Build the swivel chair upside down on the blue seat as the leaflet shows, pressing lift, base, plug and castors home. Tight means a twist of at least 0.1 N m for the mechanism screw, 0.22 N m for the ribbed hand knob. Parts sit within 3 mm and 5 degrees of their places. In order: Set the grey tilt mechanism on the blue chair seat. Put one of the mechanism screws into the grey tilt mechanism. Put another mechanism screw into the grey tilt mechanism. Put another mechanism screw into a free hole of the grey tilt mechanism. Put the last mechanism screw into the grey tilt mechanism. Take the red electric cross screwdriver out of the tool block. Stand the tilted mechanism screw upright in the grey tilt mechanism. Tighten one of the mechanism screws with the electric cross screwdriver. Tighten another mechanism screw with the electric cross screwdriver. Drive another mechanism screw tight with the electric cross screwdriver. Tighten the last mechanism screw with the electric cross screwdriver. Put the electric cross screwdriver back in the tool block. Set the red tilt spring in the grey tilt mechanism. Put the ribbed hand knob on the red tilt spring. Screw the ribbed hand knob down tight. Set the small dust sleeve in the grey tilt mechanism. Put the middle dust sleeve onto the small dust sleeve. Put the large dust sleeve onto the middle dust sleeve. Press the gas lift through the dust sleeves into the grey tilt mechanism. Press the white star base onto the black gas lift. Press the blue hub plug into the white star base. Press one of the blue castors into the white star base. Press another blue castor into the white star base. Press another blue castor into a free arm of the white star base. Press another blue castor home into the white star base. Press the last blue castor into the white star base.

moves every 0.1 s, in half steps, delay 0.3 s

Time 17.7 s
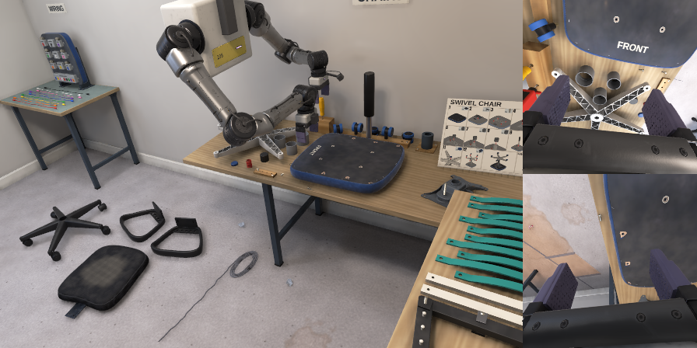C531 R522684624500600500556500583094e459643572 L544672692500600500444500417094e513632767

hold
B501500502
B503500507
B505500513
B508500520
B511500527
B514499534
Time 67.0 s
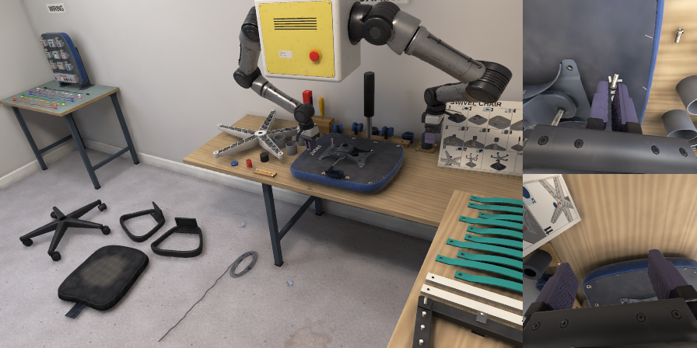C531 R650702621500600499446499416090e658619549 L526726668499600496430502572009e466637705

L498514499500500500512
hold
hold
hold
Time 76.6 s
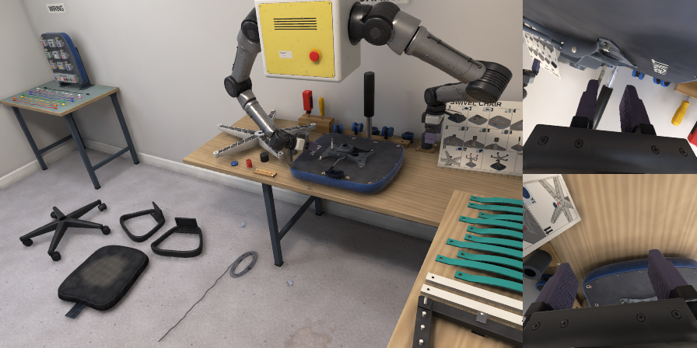C531 R650702621500600499446499416090e659619549 L530716661582547531453527584030e450641692

L477502525467452506500
L475506525469450507500
L473510524468452509500e492496499
L474512522467452508500e494494504
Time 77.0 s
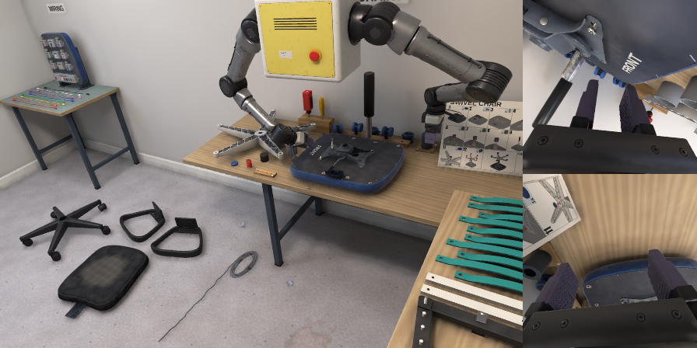C531 R650702621500600499446499416090e659619549 L524716667563563546423543547030e445639691

L476512523468452509500e495494502
L474514517468452509500e495494502
L474516516466452510500
L475516514466454510500
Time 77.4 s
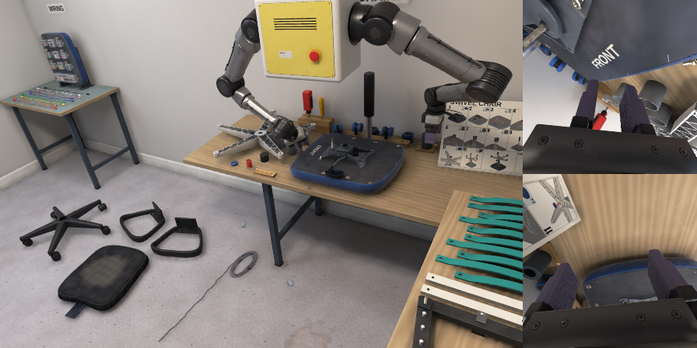C531 R650702621500600499446499416090e659619549 L519718672543576548411544509030e443638690

L478516513466456510500
L478518511464454509500
L481518510464454509500
L481518510465454507500
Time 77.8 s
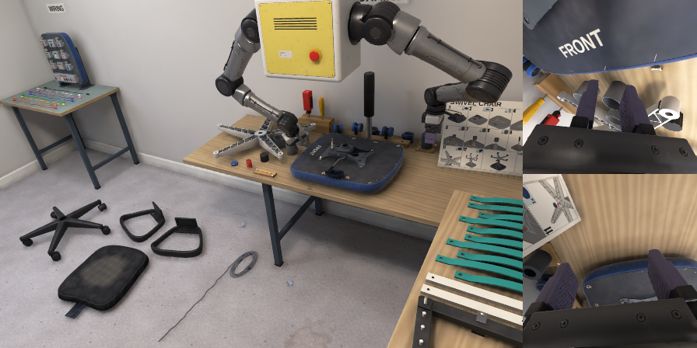C531 R650702621500600499446499416090e658619549 L513722675518591536414532462030e442637692

L481520510465454507500
L484520509467456506500
L488518508475464503500
L491514507484474502500
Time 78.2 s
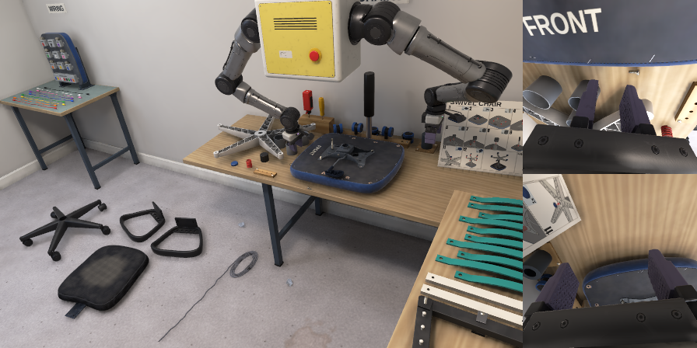C531 R650702621500600499446499416090e658619549 L509725677505598517429515431030e442635693

L493508501
hold
L500500500500500500500
hold
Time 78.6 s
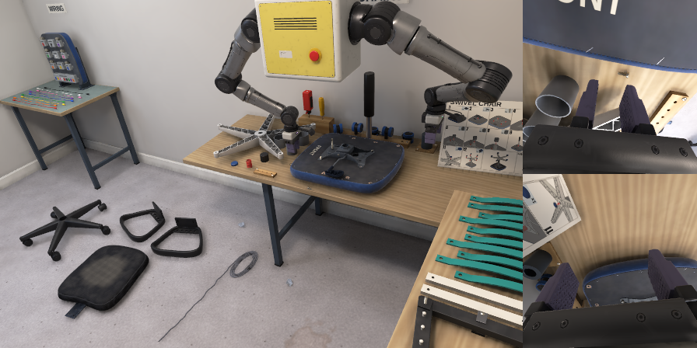C531 R650702621500600499446499416090e658619549 L506729679500600501448501415030e442635694

hold
L493514491
L488528480
L486538475
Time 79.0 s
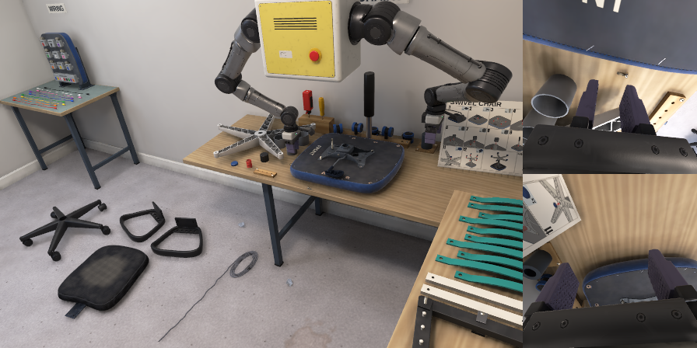C531 R650702621500600499446499416090e658619549 L506729679500600501448501414030e442635694

L487544478
L492546488500498500500
L498544495
L500538500
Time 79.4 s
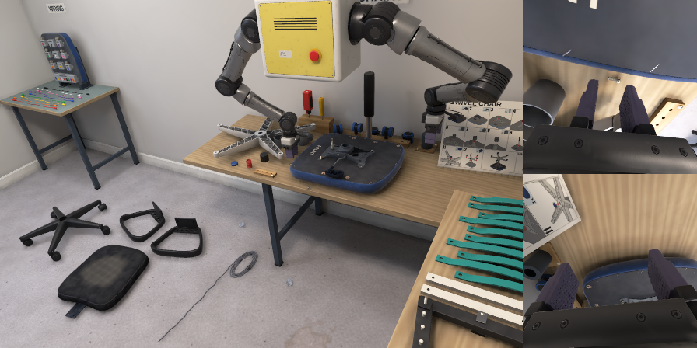C531 R650702621500600499446499416090e658619549 L503738674500600501448501414030e443638690

L500530500
L499518502
L500510500
hold
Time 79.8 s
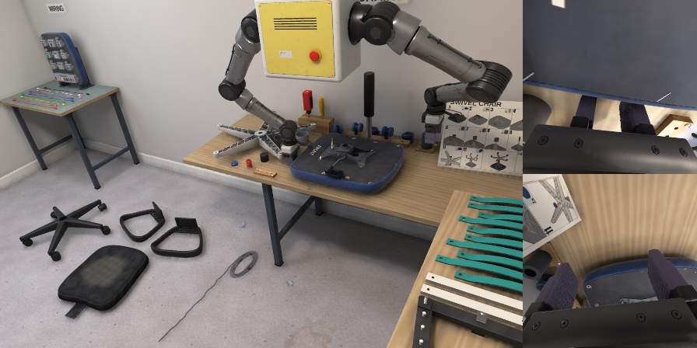C531 R650702621500600499446499416090e658619549 L503745674500600501449501414030e446642687

hold
L500504500500500500493
hold
hold
L500504500500500500493
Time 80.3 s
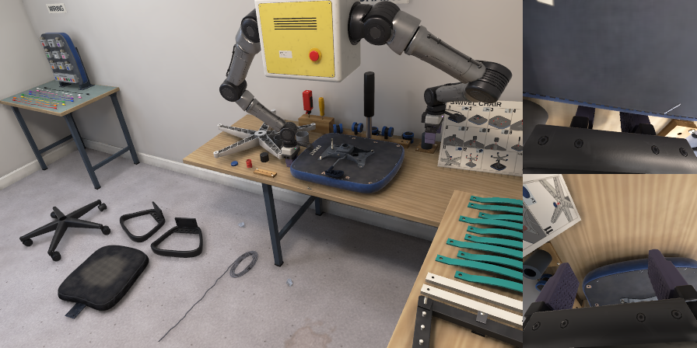C531 R650702621500600499446499416090e658619549 L503746674500600500449500414030e447642687

hold
L502504501500500500493
hold
hold
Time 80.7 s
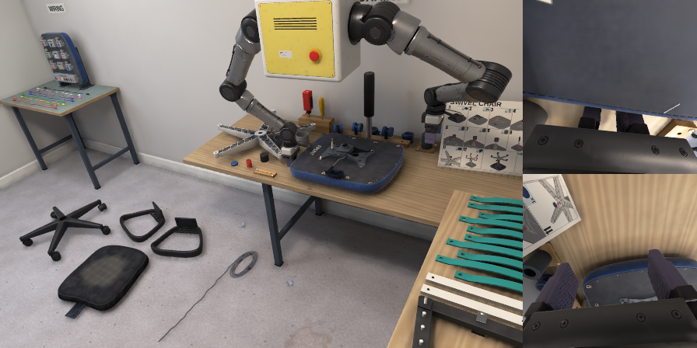C531 R650702621500600499446499416090e658619549 L503746674500600500449500414020e446642687

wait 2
L500488500
L502468501e489484517
L503440508
L509420516
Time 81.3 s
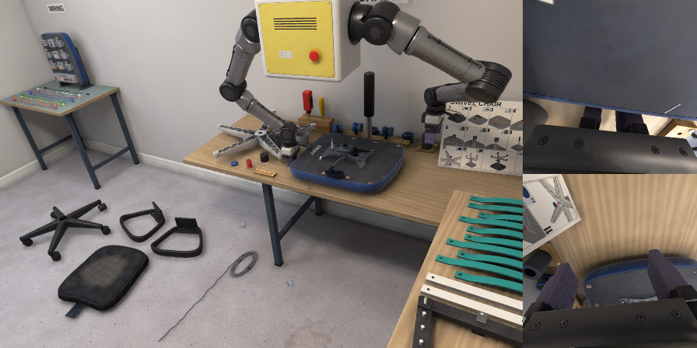C531 R650702621500600499446499416090e658619549 L503745674500600500449500414019e446642687

L526410521497496501500
L551412523496490500500
L584438516496488500500
L605472506497490501500
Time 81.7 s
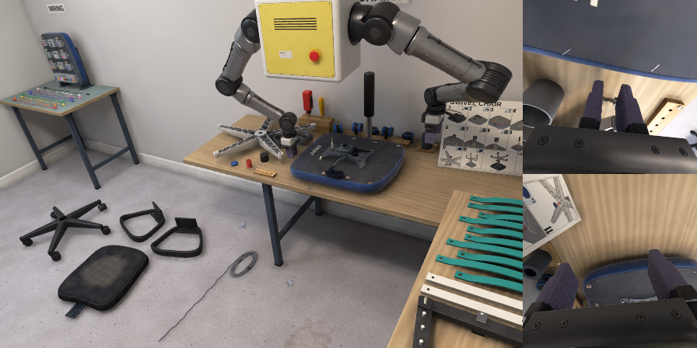C531 R650702621500600499446499416090e659619549 L506729677500600500450500413019e442635693

L606510493502492501500
L588538490504492500500
L550544494
L515538500
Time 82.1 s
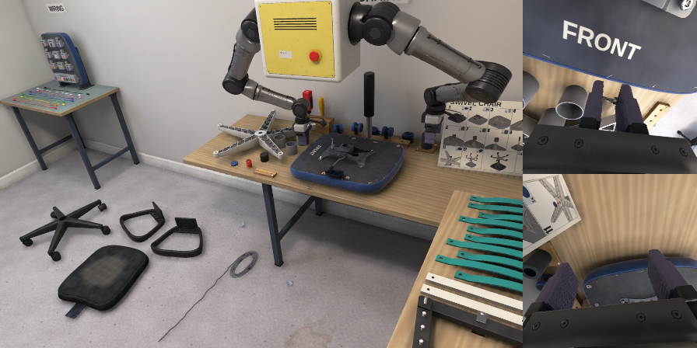C531 R650702621500600499446499416090e659619549 L529724678500600499458499409019e454641695

L497524501
L498512499500500500510
hold
hold
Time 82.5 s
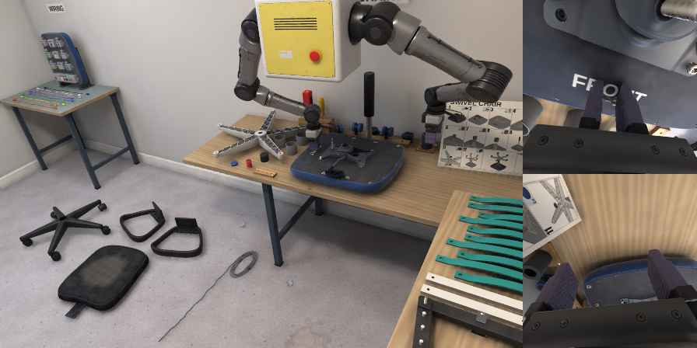C531 R650702621500600499446499416090e659619549 L532731678500600500459500409019e462646692

hold
hold
hold
hold
